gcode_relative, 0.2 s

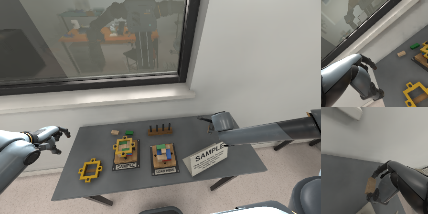R 490 -357 917, 0 0 -100, 76 -65 0, 27, tips 16 16 124, 26 76 125, 6 45 63, -14 43 57. L 454 395 998, 0 -1 -100, -100 1 0, 41, tips 17 -7 123, 27 -85 125, 6 -44 74, -13 -40 67. Base. Camera 129 -11 1516, 68 -9 -72, -13 -99 0

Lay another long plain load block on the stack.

T1 G91 G1 X-12.9 Y49.9 Z5.7 A-0.2 B0.0 C5.2 S12.2
T2 G91 G1 X0.0 Y0.0 Z0.0 A0.0 B0.0 C0.0 S40.4
